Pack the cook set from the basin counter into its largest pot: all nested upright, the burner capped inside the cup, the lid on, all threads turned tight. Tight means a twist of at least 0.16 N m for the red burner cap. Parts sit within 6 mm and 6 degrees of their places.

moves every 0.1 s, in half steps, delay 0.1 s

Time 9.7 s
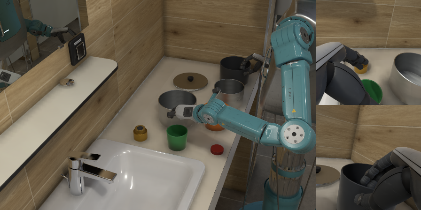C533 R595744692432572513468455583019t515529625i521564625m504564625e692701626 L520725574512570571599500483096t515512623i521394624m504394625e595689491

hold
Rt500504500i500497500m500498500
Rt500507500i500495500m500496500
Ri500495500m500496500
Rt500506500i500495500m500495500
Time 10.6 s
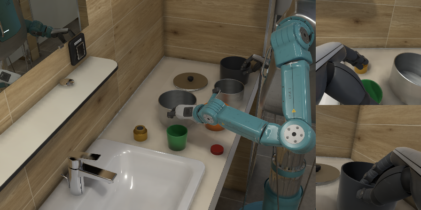C533 R595745692432572513468455583003t515539625i521557626m504556625e692701626 L520725574512570571599500483096t515512623i521394624m504394625e595689491

Rt500502499i500498499m500498500
Rt501512496i499489497m500498498
Rt502523491i499482494m500495496
Rt503530486i498479491m501492495
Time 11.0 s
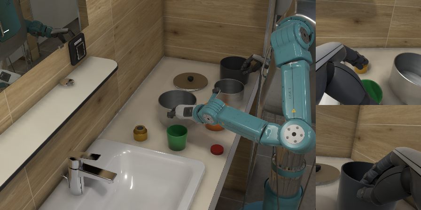C533 R595745692432572513468455583000t516540624i521556626m504554625e692701626 L520725574512570571599500483096t515512623i521394624m504394625e595689491

hold
hold
R500494500t502527487m500491495
R500472500
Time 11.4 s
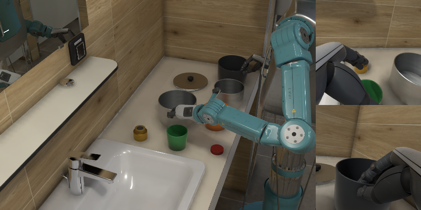C533 R595745692432572513468455584000t516542624i525554626m505554625e692701626 L520725574512570571599500483096t515512623i521394624m504394625e595689491

R497446499e526490516
R494418497503498501500
R485400492503494501500
R466400482501488502500
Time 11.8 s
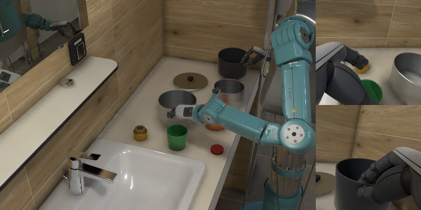C533 R594732692432572513467455583000t516542624i525554626m505554625e697699630 L520725574512570571599500483096t515512623i521394624m504394625e595689491

R445412472501482502500e502518585
R426436462502474504500e478530595
R413458455502468504500
R406478450502466504500t503528487i494480491m500490495
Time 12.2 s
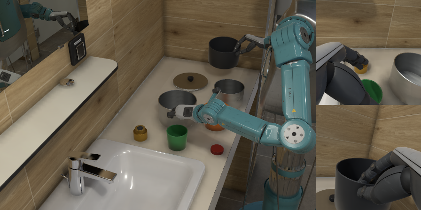C533 R581715685430572502456454577000t516542624i525554626m505554625e697702646 L520725574512570571599500483096t515512623i521394624m504394625e595689491

R405490448502466504500
R407498443501464502500
R410500437501464502500
R415500429502464504500
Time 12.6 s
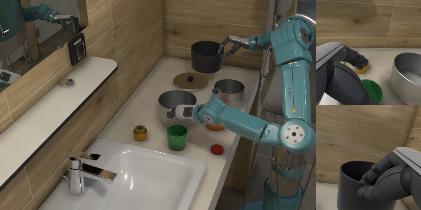C533 R561713673431571485438453563000t516542624i522555626m504553625e682710662 L520725574512570571599500483096t515512623i521394624m504394625e595689491

R421500422502464504500
R430500415502462504500
R437498411502462504500
R445498404500464504500e425496530
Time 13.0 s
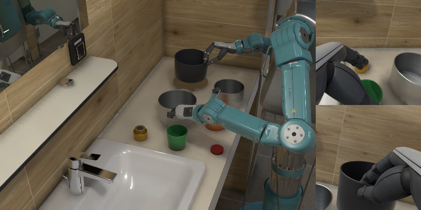C533 R545714655436570469425451544000t516542624i522555626m504553625e665712672 L520725574512570571599500483096t515512623i521394624m504394625e595689491

R452498401499466503500
R457498401501466502500
R461498405500468504500
R469498424500474504500
